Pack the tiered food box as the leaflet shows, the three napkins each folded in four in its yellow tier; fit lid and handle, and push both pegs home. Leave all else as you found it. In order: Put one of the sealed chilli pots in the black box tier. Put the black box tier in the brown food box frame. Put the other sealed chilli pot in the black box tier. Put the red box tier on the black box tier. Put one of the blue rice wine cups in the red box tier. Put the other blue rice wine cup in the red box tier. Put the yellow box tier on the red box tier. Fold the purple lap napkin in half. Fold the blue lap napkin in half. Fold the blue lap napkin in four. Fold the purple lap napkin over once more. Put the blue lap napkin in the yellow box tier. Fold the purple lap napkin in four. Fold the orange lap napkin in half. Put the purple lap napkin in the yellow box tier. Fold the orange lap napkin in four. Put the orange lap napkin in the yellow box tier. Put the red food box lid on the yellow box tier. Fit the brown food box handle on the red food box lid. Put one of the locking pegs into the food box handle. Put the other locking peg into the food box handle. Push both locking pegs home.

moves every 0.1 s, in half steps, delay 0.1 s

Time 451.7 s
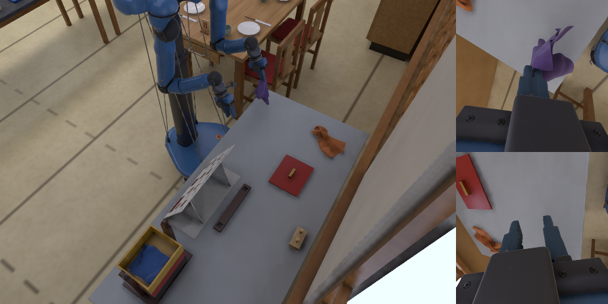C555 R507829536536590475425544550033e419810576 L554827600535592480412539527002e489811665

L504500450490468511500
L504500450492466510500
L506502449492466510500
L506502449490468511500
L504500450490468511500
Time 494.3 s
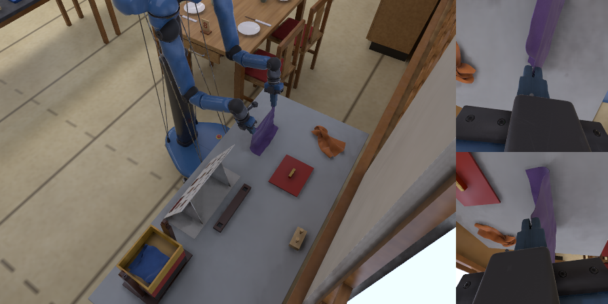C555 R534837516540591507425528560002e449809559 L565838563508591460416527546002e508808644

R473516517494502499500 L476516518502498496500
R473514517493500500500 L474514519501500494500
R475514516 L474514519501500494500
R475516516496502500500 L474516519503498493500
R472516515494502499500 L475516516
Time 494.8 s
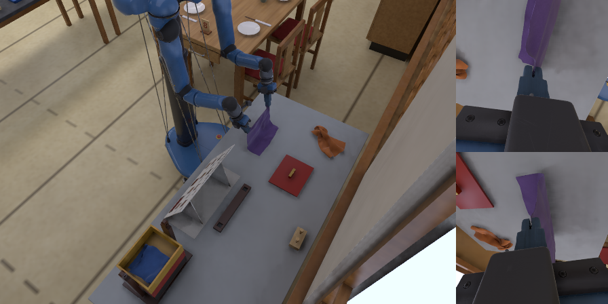C555 R528841521541591503426531559002e442811564 L559842567512591461416531545002e502810649

R472516515493500500500 L475516516501500494500
R474514514493500500500 L475514516501500494500
R476514515494502499500 L476514518502498496500
R478512514 L479512516502498496500
R481510512496500500500 L483510511501500494500
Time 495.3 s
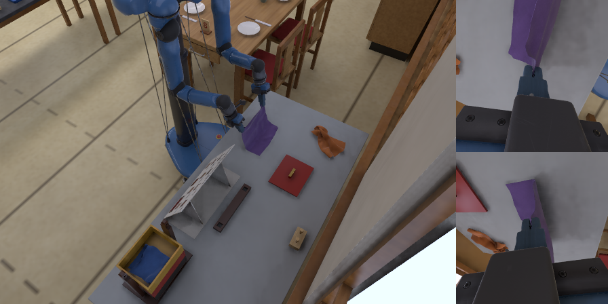C555 R521846525542591497427535558002e433811571 L552846572517591462417534545002e496811657

R485508507496500500500 L486508509
R490504504 L493504507
hold
hold
R502500499
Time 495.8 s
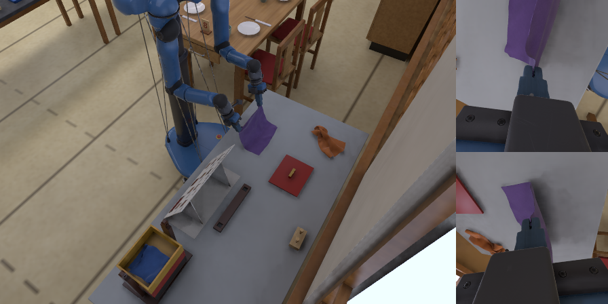C555 R517847527542591496427536558002e429811574 L548848574519591463418536545002e493811660

hold
R503502498501500502500 L504502500503500501500
R507506496500500504500 L508506497504500502500
R512510493502500506500 L513510494505500504500
R517512489504498510500 L518512491507502507500
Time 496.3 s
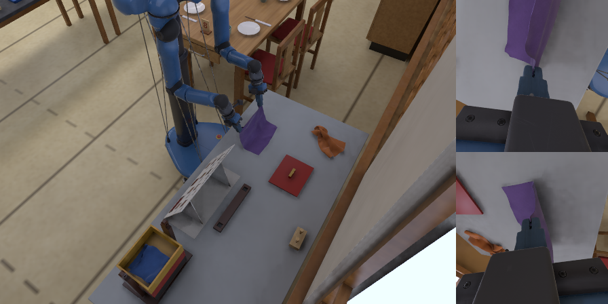C555 R519848527540592496426535558002e431811572 L549849573518592464418534545002e495811658

R521514489505498511500 L520514490510502508500
R523516488505498511500 L521516489510502508500
R523518488505496511500 L521518489508502509500
R521516489505496511500 L521516489508504509500
R521516489506498513500 L521516489511504510500
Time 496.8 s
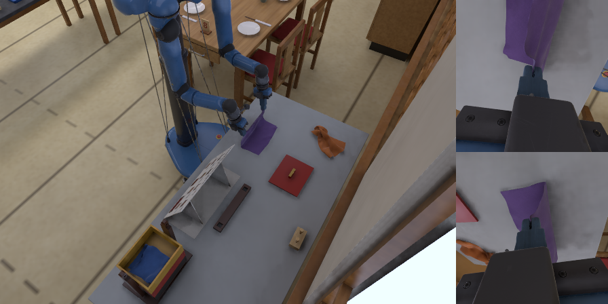C555 R524853524532595501422525558002e440811566 L555853570511595471416525549002e501810650

R521516489506498513500 L521516489511502510500
R523516488505498511500 L522516491508502509500
R523516488505498511500 L521518492508502509500
R521518489505498511500 L520518490509502506500
R520518490502498511500 L519516488509502506500
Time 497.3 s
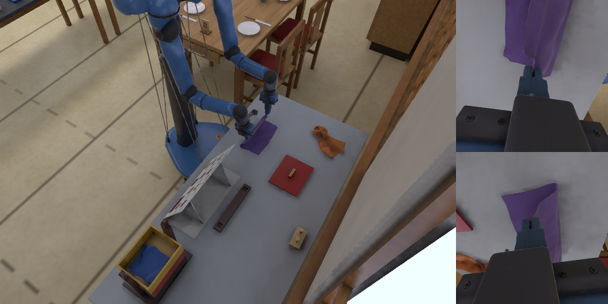C555 R531857520521598507419513557002e452809559 L561858567501598479416512553002e509807641

R518518491501498509500 L517516489509500506500
R517516489501498509500 L516518492508500505500
R517516489503498508500 L516518492506502506500
R517518489503500508500 L518518491506502506500
R517518489501500509500 L518518491508502505500
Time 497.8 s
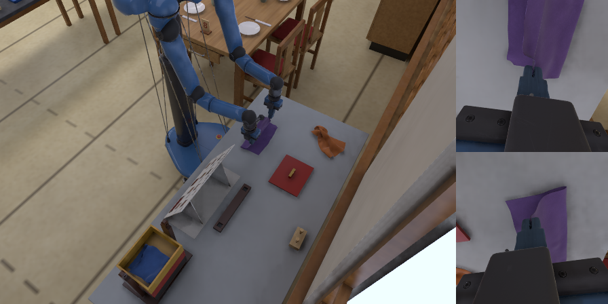C555 R536863518512599510417504556002e461805554 L565863564495599486416503555002e516804633

R520518490501498509500 L515518490508500505500
R520518490501498509500 L515516490508500505500
R517516489501500509500 L516516492508502505500
R515516490501500509500 L515518493508502505500
R514520491503498508500 L512520493507500503500
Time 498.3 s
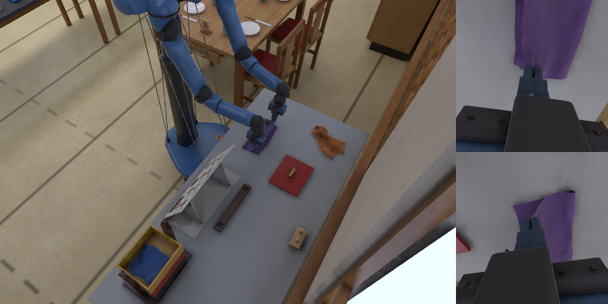C555 R542869514502599512417495555002e473799547 L570869561489599494417494556002e525796623

R510520494502498506500 L510520494504500502500
R508520495499500506500 L507518496504502502500
R505518497 L504516500
R503516498498500501500 L503516501502500499500
R500516500498500501500 L502516499503500498500
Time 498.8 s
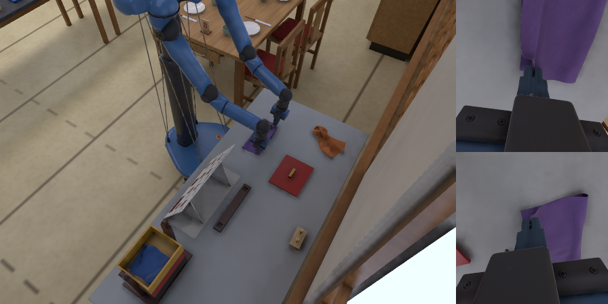C555 R544874513497599513417491555002e479794544 L573874560487599498418491556002e530792618

R500514500499500503500 L500514500504500500500
R501514497499500503500 L502512499
R501514497 L502512499
R502512499498500501500 L500512500
R502506499 L501508502502500499500
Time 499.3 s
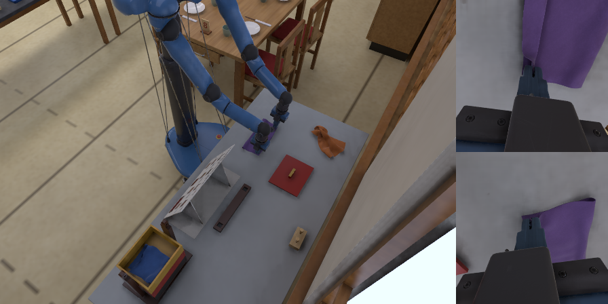C555 R544879513496599512417490555002e482792543 L573879560488599500418490556002e532788615

R500504500
L500500500
hold
hold
R499500498497498502510 L501500502503500498510
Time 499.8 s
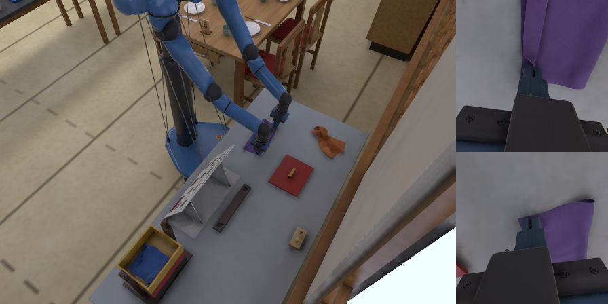C555 R545879512496599512417490555002e483792543 L573879559488599500418490556002e533787614

R499500498493498504509 L503500501506500494500
R501500497490500504500 L504500500506500491500
R501498497489500502513 L506500498505500492515
R505498497492500498500 L507498496500500493500
R507500496494500494508 L508498495497500492500
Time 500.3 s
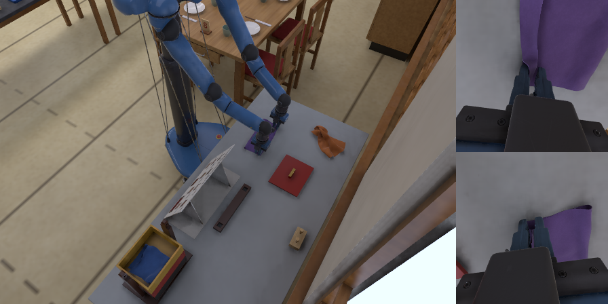C555 R545879512494600504417492555011e483793545 L574879559494600504417493555017e531787613

R508500495494500494500 L510500494496500493500
R510500494496500493500 L512502493497500495500
R515500493496500493500 L514502491497500495500
R514500491496500493503 L514500489496500493505
R514494491496500493500 L516494488496500493500
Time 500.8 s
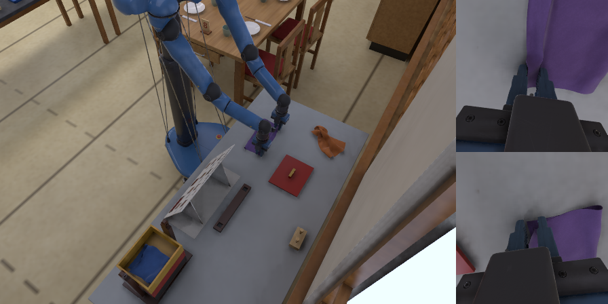C555 R547880510499600500417499555019e482793545 L577880557499600501417499555017e532787613

R510486494497500495504 L514488491497500495509
R505478497 L510478496
R502474499500500500503 L503472498
R502474499 L502472499
R502476499 L500476500500500500504
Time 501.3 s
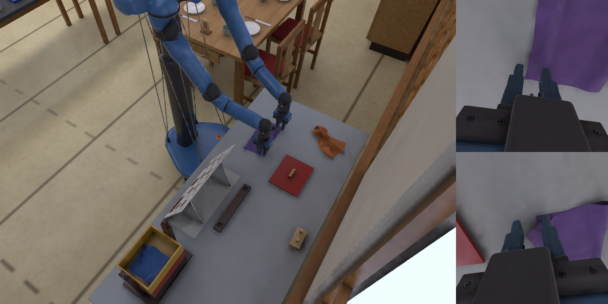C555 R550875509502600498417503555029e481794546 L580875555503600499417503555026e531788614

R502482499 L500482500
R502486499 L500486500
R500492500 L500492500
hold
hold
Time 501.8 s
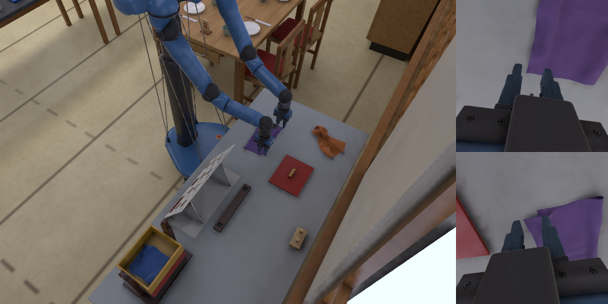C555 R550871508502600498417503555029e480795546 L580871555503600498417503555030e530790615

hold
R495500508 L491502501
R492502517 L483504503501500502500
R490506525 L474506504
R487506532501500502500 L469504503501500502500
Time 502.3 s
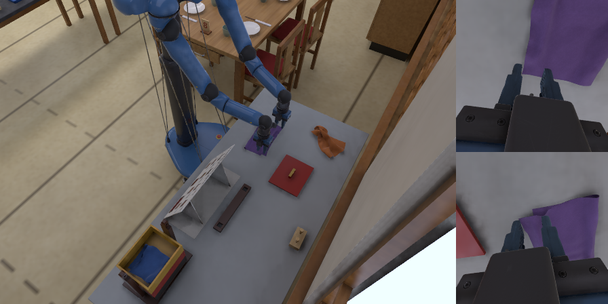C555 R549872512502600498417503555029e478797548 L577872555502600499417502555030e528791617

R483506537 L462506507
R482508539501500502500 L459508507501500502500
R481512538 L461514506
R484514534503500501500 L467516504499500503500
R489518524 L476518503
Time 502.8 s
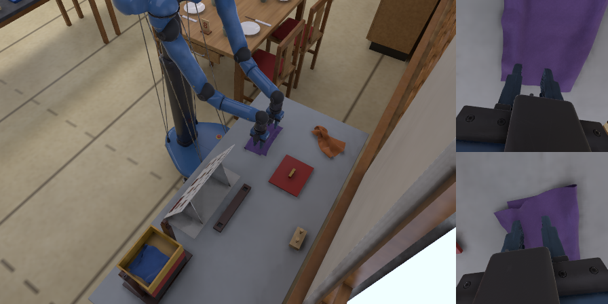C555 R544874522501600499417501555029e472801554 L567875557500600500417501555030e521796620

R494520513 L487518501501500502500
R497520507 L494518502
R498516504 L498516501
R499514503 L497514502
R499512503 L497510499
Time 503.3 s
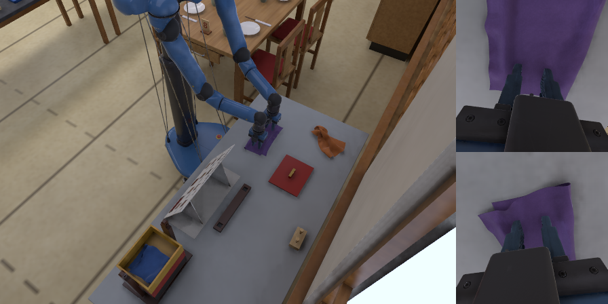C555 R543879524501600500417501555029e471801554 L565879558500600500417500555030e521796620

R498508501 L497508499
R498506501 L498506501
hold
hold
L500500500
hold
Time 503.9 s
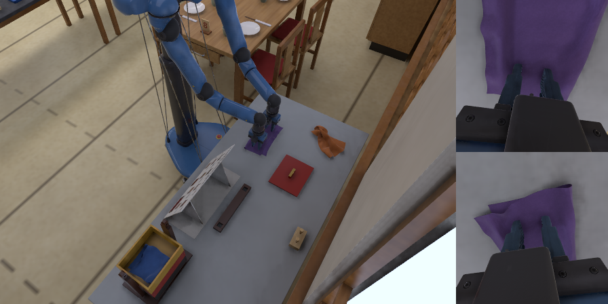C555 R543881524501600500417501555029e472801554 L564881558500600500417500555030e521796620

hold
L500500500
R498502501 L500502500
L500504500
R500500500 L500504500
hold
R500500500
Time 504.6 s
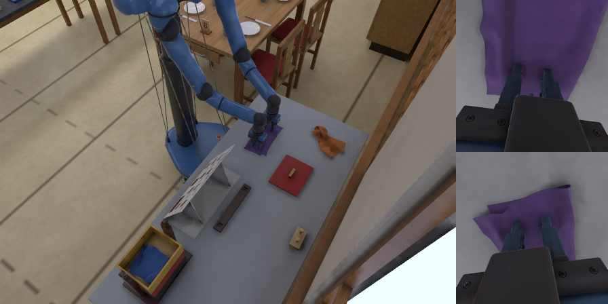C555 R543881524501600500417501555029e472801554 L564882558500600500417500555030e522796619

R497502502 L497504502
R493502504 L492502505
R492500505 L488502507
R490500506 L489504509
R488500507 L489504509
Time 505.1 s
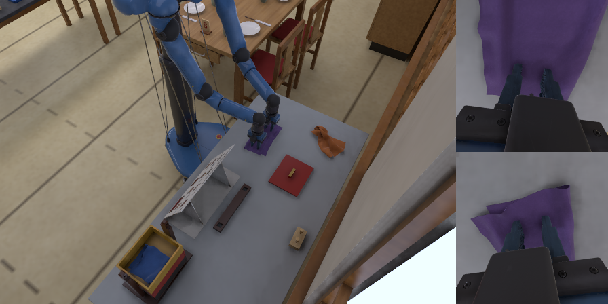C555 R542882525501600500417501555029e470802555 L563882558500600500417500555030e520797621

R490502506 L488502507
R492502505 L488504507
R490504506 L490504506
R488504507 L488504507
R490504506 L490504506
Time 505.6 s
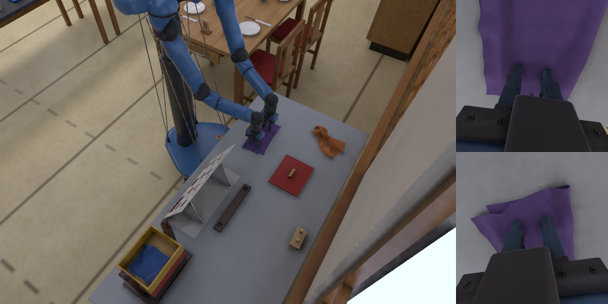C555 R539882527501600500417501555029e467804557 L561882560500600500417500555030e518799623

R493504504 L493504504
hold
hold
hold
hold
hold
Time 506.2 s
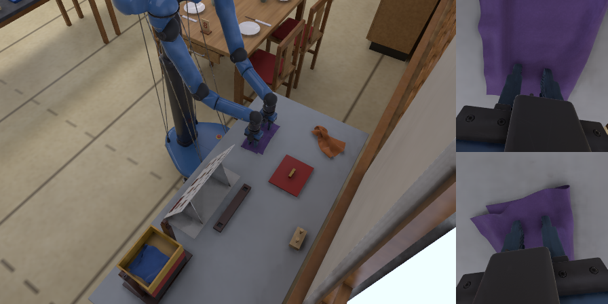C555 R538882528501600500417501555029e466804557 L560882561500600500417500555030e517800624

R498506501500500500497 L498504504500500500495
R497506502 L496506505
R495506503500500500491 L493506504501500502490
R495506503 L493506504
R495506503501500502490 L495506503500500500497
R497506502500500500497 L495506503
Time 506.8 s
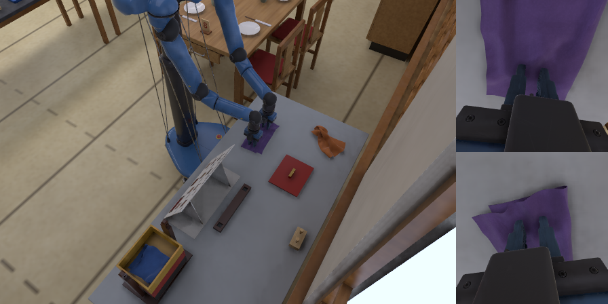C555 R537882528501600500417501555019e465805558 L559882561500600500417500555017e516800625

R497506502500500500493 L495506503501500502495
R495506503 L494506506
R495506503500500500497 L494506506501500502496
R495506503 L494506506
R497506502501500502497 L493506504500500500497
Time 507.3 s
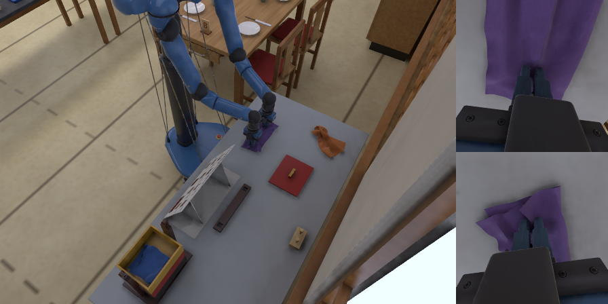C555 R536882529501600500417501555009e464805558 L558882562500600500417500555008e516801626

R494506502 L493508504
R494506502 L493508504
R495506503 L494506506
hold
hold
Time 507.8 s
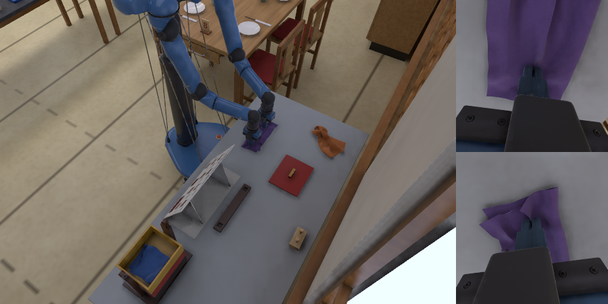C555 R536882529501600500417501555002e463805559 L557882562500600499417501555002e515802627

hold
L497508502
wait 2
R496508500500500500506 L498508504501500502506
R496506500 L496506505
R494506502501500502508 L494506506503500501508
R495506503
